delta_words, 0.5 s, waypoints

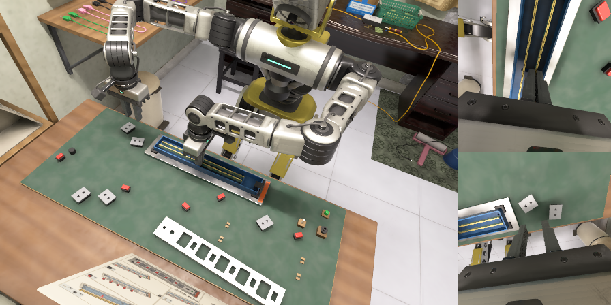R -231 606 607, 0 100 0, -91 0 41, 27. L -20 677 501, 0 100 0, -41 0 -91, 2. Base. Camera 728, 8 78 62, 99 -11 0

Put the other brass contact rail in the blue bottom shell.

R up 1 tipaway 0 L down 8 tipaway 0 close 2 B500500500
